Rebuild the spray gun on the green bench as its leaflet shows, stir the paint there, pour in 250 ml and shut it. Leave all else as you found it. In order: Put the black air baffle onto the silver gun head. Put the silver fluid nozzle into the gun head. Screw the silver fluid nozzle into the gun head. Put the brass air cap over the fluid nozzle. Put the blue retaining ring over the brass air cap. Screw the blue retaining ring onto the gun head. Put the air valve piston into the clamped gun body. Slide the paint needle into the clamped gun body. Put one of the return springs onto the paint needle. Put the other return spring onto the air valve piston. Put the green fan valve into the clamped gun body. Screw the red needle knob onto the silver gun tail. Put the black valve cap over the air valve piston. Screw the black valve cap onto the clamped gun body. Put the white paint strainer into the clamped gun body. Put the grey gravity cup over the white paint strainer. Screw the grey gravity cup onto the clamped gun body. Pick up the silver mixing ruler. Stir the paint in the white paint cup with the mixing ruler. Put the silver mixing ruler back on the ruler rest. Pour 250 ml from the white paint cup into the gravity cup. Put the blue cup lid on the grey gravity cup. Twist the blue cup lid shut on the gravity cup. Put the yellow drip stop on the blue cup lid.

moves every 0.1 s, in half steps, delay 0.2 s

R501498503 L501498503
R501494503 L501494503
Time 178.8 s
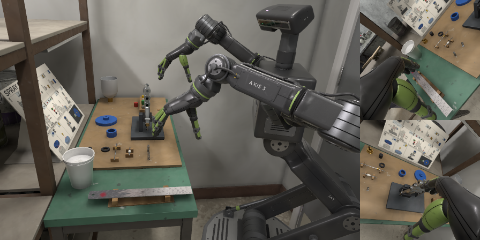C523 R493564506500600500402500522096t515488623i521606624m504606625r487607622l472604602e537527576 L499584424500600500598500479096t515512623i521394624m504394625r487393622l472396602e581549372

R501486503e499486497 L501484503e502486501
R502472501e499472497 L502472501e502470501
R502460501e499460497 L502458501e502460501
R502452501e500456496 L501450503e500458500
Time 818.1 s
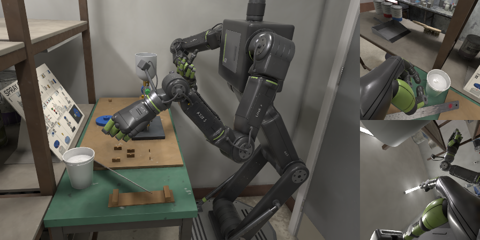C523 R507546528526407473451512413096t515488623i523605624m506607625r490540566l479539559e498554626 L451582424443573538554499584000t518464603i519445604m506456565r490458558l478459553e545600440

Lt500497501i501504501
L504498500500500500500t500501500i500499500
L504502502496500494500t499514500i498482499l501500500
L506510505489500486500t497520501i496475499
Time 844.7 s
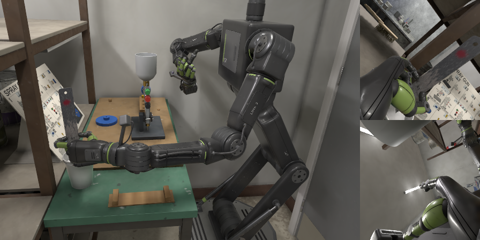C523 R507546528526407473451512413096t515488623i523605624m506607625r490540566l479539559e498554626 L421589426436504576576504564018t517476607i517432608m506455563r490457556l478458551e538596437

hold
L513498491
L526498484
L529498486
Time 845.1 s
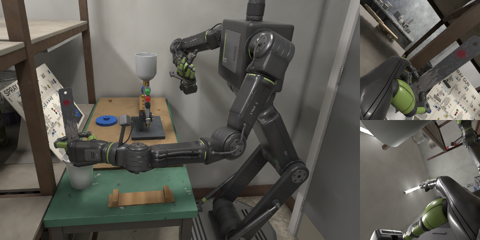C523 R507546529526407473451512413096t515488623i523605624m506607625r490540566l479539559e498554626 L421589426436504576577504564018t517476607i517432608m506455563r490457556l478458551e538596437

L524498496
L515496510
L508498520
L497498528
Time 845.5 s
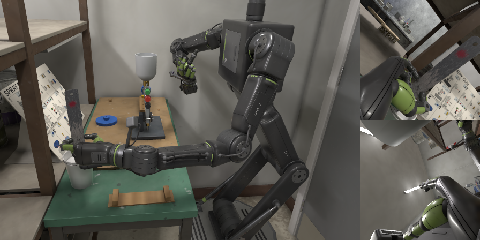C523 R507546528526407473451512413096t515488623i523605624m506607625r490540566l479539559e498554626 L426589424436504576576504564018t517476607i517432608m506455563r490457556l478458551e543598436

L488498530
L480498528
L477498524
L477496515
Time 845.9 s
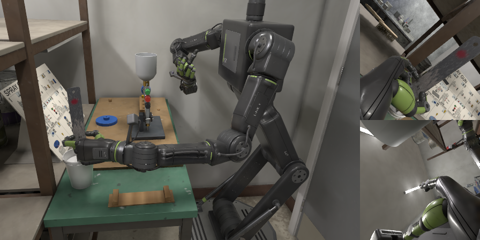C523 R507546529526407473451512413096t515488623i523605624m506607625r490540566l479539559e498554626 L425589429436504576577504564018t517476607i517432608m506455563r490457556l478458551e543599438

L480496504
L488496492
L497498483
L507496472
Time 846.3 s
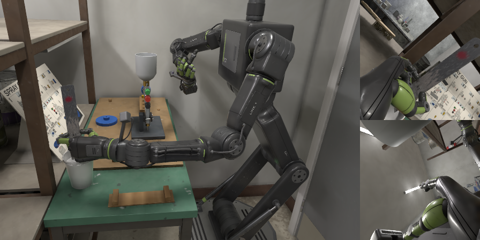C523 R507546529526407473451512413096t515488623i523605624m506607625r490540566l479539559e498554626 L419589431436503576577504564018t517476607i517432608m506455563r490457556l478458551e539598440

L515496470
L523498471
L529498478
L527496486
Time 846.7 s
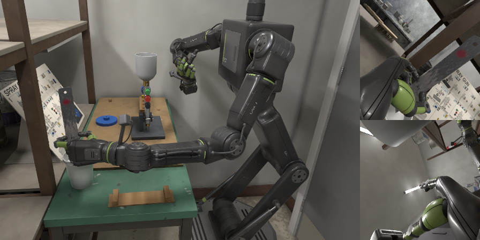C523 R507546529526407473451512413096t515488623i523605624m506607625r490540566l479539559e498554626 L420589426436504576576504564018t517476607i517432608m506455563r490457556l478458551e538596438

L524498496
L517498511
L508498520
L496498527
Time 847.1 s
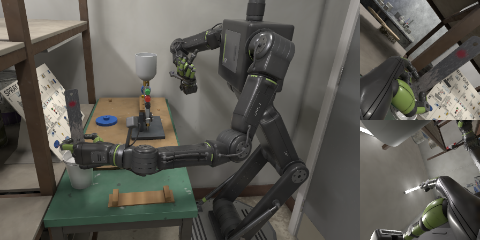C523 R507546528526407473451512413096t515488623i523605624m506607625r490540566l479539559e498554626 L425589423436504576576504564018t517476607i517432608m506455563r490457556l478458551e542598436

L488498530
L481496529
L477496524
L477498515
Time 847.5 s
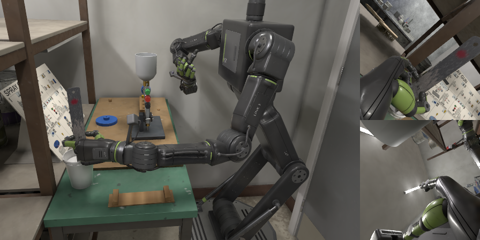C523 R507546529526407473451512413096t515488623i523605624m506607625r490540566l479539559e498554626 L424589429436503576577504564018t517476607i517432608m506455563r490457556l478458551e543599438

L480498504
L487496491
L495496482
L508496475
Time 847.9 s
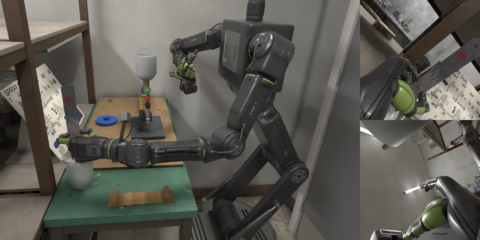C523 R507546529526407473451512413096t515488623i523605624m506607625r490540566l479539559e498554626 L419589431436503576577504564018t517476607i517432608m506455563r490457556l478458551e539598440

L517498470
L523498471
L527498478
L527498486
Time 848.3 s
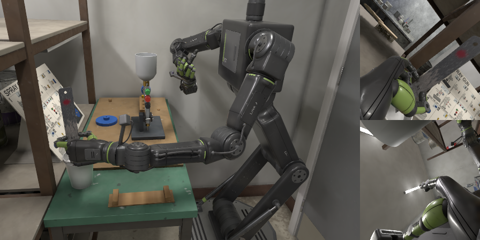C523 R507546529526407473451512413096t515488623i523605624m506607625r490540566l479539559e498554626 L421589426436504576576504564018t517476607i517432608m506455563r490457556l478458551e538597438

L526498497
L517496511
L508498520
L496498527
